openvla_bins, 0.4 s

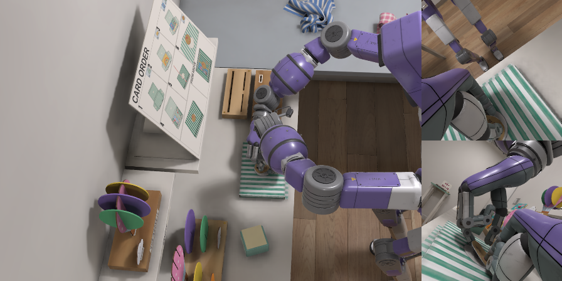R 152 77 1795, -10 94 32, -26 28 -92, 0, tips 22 44 80, 17 48 125, 6 44 74, -10 40 66. L 175 92 1767, -42 44 80, -90 -31 -31, 6, tips 15 -31 124, 15 -61 125, 6 -44 74, -10 -40 66. Base. Camera 1596, -9 -53 -84

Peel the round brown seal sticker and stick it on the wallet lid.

128 128 128 128 128 128 0 128 128 128 128 128 128 128 128 128 128 128 128 131 130 125 128 128 128 19 128 128 128 128 128 128 128 128 128 128 128 128 128 128 128
